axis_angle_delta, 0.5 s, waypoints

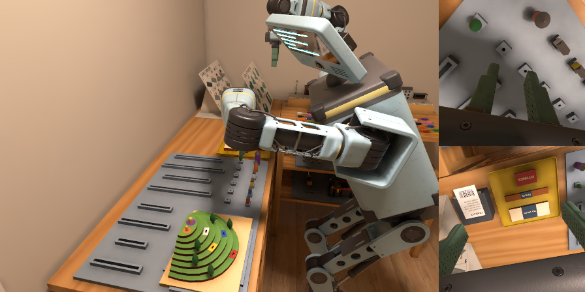R 352 -251 395, 0 0 -100, 0 100 0, 110. L 450 39 108, 0 1 -100, -56 83 1, 31. Base. Camera 288 1016 635, 21 -86 -46, -97 -23 -2

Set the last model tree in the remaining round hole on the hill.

right position: 0.0 0.0 0.0; rotation: -0.37 -0.89 0.26 0.1
left position: 0.6 -6.6 -2.7; rotation: -0.03 0.00 1.00 5.6
base: 0.0 0.0 0.0
